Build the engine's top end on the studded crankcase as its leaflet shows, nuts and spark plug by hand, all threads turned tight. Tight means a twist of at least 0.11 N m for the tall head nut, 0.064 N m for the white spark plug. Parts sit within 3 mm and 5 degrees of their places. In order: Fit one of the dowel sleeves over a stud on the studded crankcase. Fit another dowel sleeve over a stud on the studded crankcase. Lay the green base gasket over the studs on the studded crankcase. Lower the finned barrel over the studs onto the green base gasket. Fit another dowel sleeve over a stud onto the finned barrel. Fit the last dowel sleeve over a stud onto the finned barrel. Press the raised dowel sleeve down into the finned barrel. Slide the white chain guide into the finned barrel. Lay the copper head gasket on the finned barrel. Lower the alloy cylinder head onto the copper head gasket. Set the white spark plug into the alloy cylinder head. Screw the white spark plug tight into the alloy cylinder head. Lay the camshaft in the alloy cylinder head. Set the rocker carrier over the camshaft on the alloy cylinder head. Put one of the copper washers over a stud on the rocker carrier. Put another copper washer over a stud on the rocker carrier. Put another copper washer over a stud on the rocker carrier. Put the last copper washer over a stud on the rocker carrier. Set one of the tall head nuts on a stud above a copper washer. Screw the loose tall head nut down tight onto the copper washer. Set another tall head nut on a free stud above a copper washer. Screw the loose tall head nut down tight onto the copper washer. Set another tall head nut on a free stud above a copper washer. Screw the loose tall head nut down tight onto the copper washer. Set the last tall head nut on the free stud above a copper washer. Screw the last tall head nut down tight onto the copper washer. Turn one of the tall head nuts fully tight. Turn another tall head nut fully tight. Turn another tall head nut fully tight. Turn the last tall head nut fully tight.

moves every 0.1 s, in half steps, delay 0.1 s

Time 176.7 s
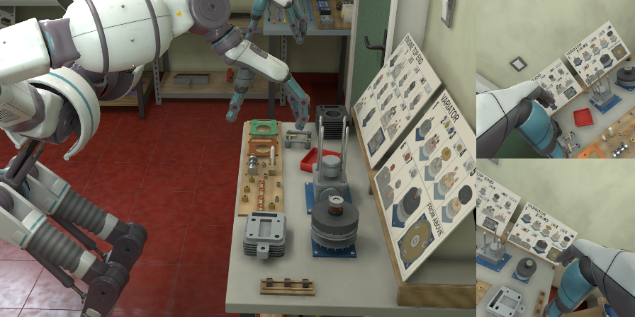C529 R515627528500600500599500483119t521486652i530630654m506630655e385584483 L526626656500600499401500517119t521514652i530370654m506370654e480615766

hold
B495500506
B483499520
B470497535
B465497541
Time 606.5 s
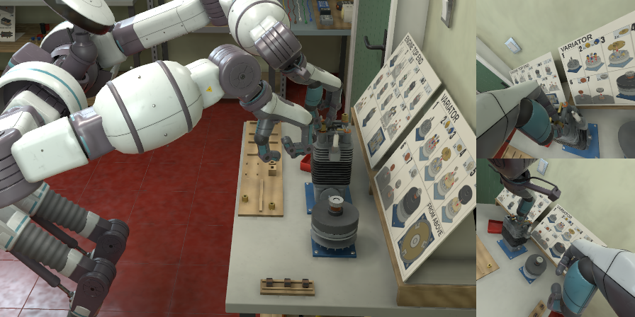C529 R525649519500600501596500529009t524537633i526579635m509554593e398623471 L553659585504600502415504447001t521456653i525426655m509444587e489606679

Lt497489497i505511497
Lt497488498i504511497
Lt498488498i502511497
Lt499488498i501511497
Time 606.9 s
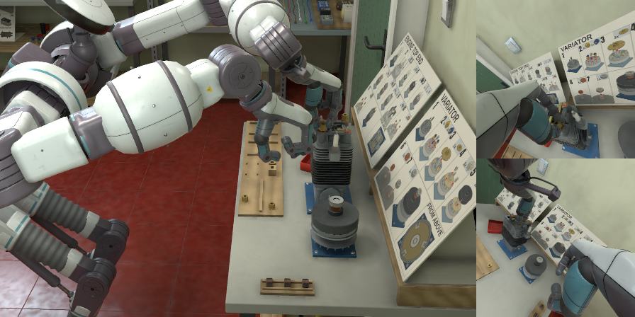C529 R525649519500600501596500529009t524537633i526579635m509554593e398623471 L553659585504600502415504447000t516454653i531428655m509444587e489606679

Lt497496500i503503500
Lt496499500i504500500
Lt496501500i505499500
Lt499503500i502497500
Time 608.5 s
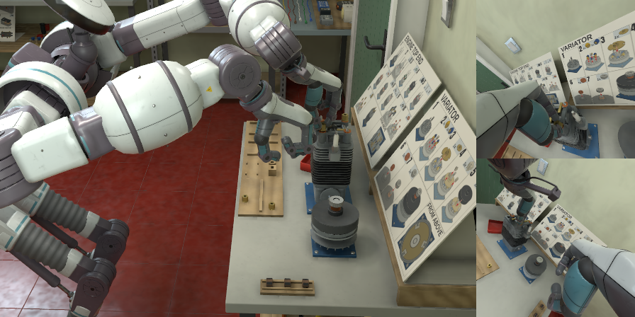C529 R525649519500600501596500529009t524537633i526579635m509554593e398623471 L553659585504600502415504447001t521456653i525426655m509444587e489606679

Lt497488498i505511497
Lt497488498i503511497
Lt499487498i502511497
Li500511497
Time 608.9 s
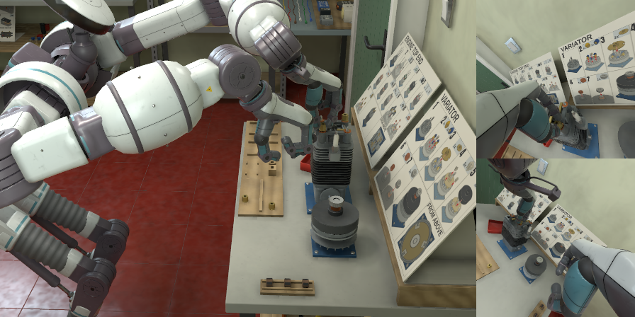C529 R525649519500600501596500529009t524537633i526579635m509554593e398623471 L553659585504600502415504447000t515453653i532428655m509444587e489606679

Lt497498500i503501500
Lt495501500i504499500
Lt496502500i503498500
L500502500t502506500i498495500
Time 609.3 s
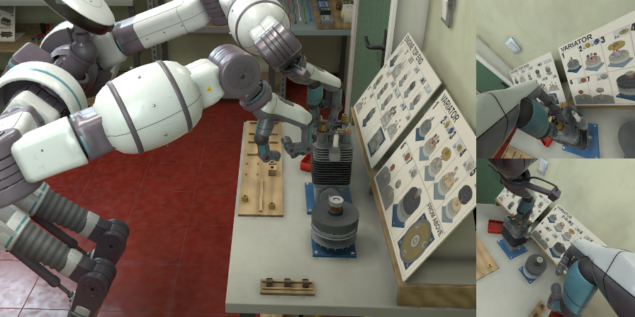C529 R525649519500600501596500529009t524537633i526579635m509554593e398623471 L553659585504600502415504447000t509452653i537430655m509444587e489606679

Lt509508500i492493500
Lt514507500i487493500
Lt512504499i489497500
Lt507498499i494502499
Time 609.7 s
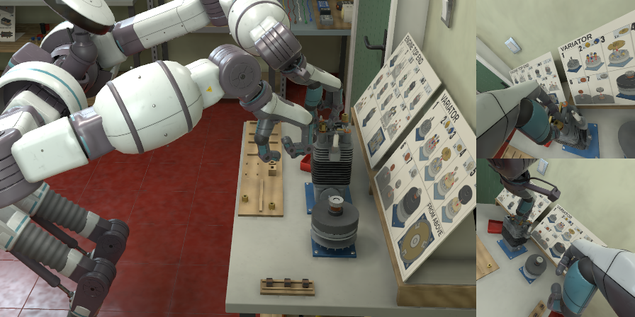C529 R525649519500600501596500529009t524537633i526579635m509554593e398623471 L553660585504600502415504447006t519459654i527422655m509444587e489606679

Lt503492498i499508498
Lt501489498i501511498
Lt499491498i502510498
Lt498491498
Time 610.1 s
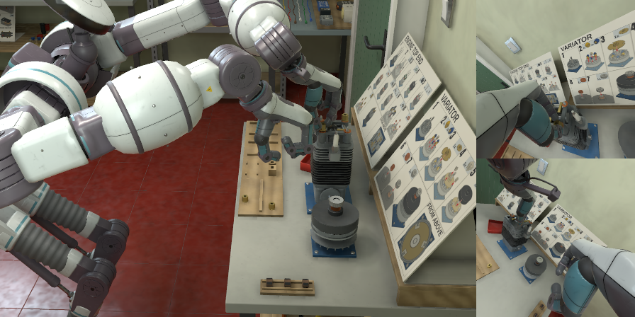C529 R525649519500600501596500529009t524537633i526579635m509554593e398623471 L553660585504600502415504447002t524456653i524425655m509444587e489606679

Lt498491498i503509498
Lt497490498i504510498
Lt497489497i505510497
Lt496489498i504511497
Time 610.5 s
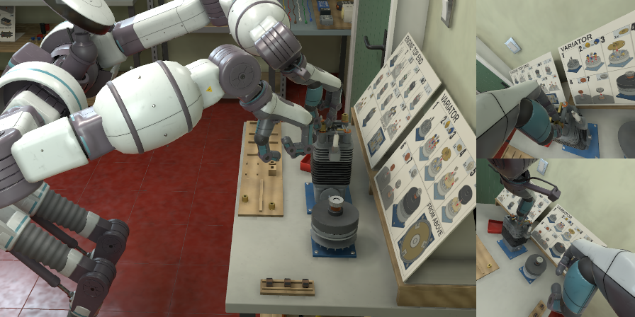C529 R525649519500600501596500529009t524537633i526579635m509554593e398623471 L553659585504600502415504447001t521456653i526426655m509444587e489606679

Lt497488498i503511497
Lt498488498i502511497
Lt500488498i501511497
Lt497497500i503503500
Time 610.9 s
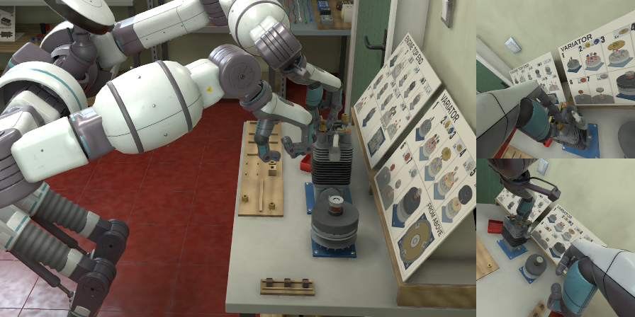C529 R525649519500600501596500529009t524537633i526579635m509554593e398623471 L553659585504600502415504447000t514453653i533429655m509444587e489606679

Lt495500500i504500500
Lt496502500i504499500
Lt500504499i501496499
Lt506507500i494493500
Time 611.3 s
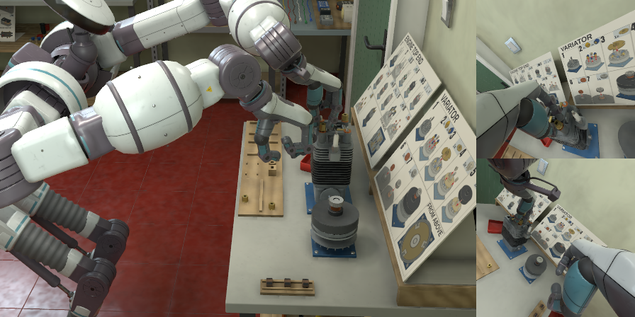C529 R525649519500600501596500529009t524537633i526579635m509554593e398623471 L553660585504600502415504447000t508452653i537430655m509444587e489606679

Lt512508500i488492500
Lt513506500i487495500
Lt509501499i492500499
Lt505494499i498506499
